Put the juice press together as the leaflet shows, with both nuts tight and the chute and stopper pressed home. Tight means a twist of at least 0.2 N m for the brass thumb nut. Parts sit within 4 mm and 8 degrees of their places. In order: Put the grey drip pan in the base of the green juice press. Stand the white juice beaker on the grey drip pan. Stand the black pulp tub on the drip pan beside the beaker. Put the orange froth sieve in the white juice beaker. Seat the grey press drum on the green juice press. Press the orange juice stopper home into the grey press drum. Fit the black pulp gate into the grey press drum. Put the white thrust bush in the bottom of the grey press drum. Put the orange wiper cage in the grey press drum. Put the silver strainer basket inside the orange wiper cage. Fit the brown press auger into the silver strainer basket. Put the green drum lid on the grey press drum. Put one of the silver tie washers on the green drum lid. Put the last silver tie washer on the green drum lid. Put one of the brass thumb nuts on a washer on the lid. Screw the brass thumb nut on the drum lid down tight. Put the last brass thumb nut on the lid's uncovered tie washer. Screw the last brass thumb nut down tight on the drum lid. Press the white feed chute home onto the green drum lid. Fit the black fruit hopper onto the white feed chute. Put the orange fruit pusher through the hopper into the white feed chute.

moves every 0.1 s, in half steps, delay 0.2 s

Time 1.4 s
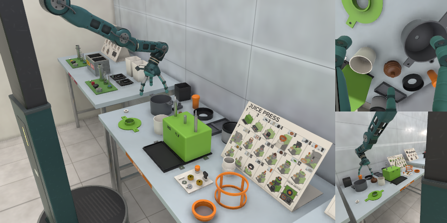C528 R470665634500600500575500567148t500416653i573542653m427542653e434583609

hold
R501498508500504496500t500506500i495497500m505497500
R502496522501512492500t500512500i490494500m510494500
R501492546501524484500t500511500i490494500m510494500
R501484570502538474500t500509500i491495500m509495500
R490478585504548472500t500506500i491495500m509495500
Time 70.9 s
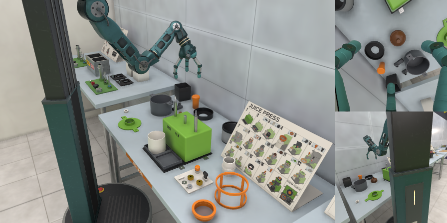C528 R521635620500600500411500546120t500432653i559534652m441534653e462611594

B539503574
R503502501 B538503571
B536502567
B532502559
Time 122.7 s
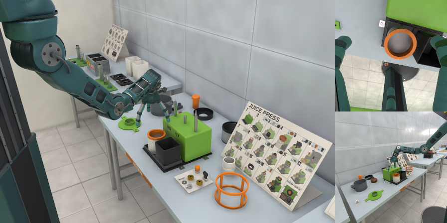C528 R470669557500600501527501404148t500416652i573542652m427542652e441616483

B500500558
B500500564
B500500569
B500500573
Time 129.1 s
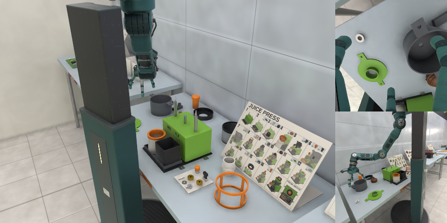C528 R457678661500600501593501462148t500416652i573542652m427542652e472619588

R586530495500494500500
R557524499
R531516499500498498500
R510508500
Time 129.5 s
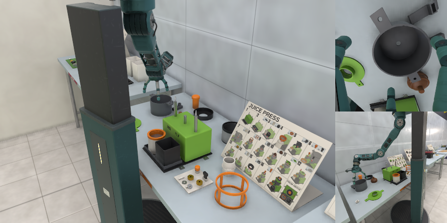C528 R477684660499600500594501467148t500416652i573542652m427542652e481616591

R502502500
hold
hold
R500510500
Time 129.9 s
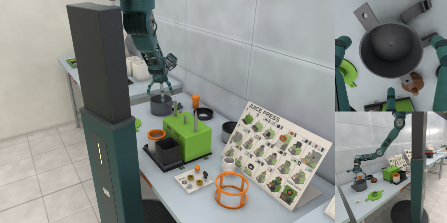C528 R480686660500600500595500468148t500416652i573542652m427542652e481616591

R500520500
R500532502
R500540502
R500534500
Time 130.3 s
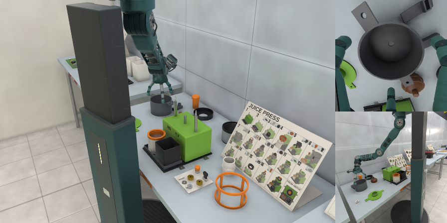C528 R480689660500600500595500468148t500416652i573542652m427542652e482614593

R500522500500500500500
hold
hold
R498500498
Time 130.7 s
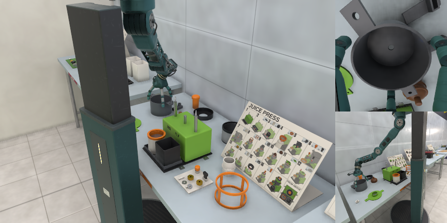C528 R480695660500600500595500468148t500416652i573542652m427542652e482611596

hold
hold
Rt500505500i497498500m503498500
Rt500510500i492495500m508495500
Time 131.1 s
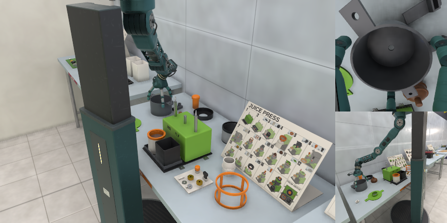C528 R480695660500600500595500468148t500417652i572542652m428542652e482612595

Rt500508502i496498502m504498502
Rt500513503i483490504m517490504
Rt500497500i500500499m503498500
Ri501501499m498501499
Rt500510502i485491503m514492503
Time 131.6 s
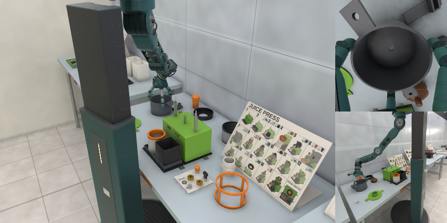C528 R480695660500600500595500468136t500424653i567538654m435538654e482612595

Rt500525503i467481504m532482503
Rt500534502i456474500m543475499
R500500500i457475500
hold
Rm542476499
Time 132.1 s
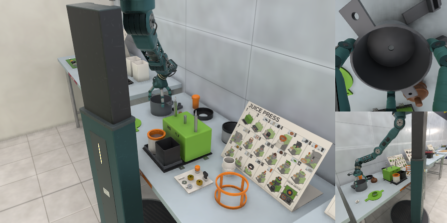C528 R480695660500600500595500468133t500426654i565538654m436537654e482612595

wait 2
R500494500
R502484500500498500500
R503468509506492499500
R504456515512482498500
R507454521523466495500
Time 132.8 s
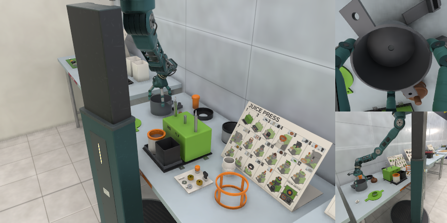C528 R480692661500600501595500470133t500426654i565538654m436537654e482613594

R512452530530454490500
R515456537533446485500
R514460539533444481500
R515460537532444479500
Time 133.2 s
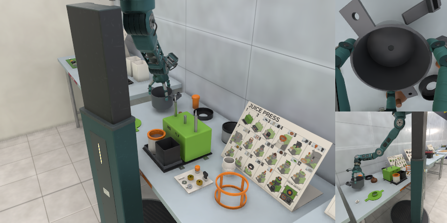C528 R482682667503598522600496502133t500426654i565537654m436537654e482615592

R515460537528442474500
R515458537523442471500
R517456537515442468500
R517454535505442466500
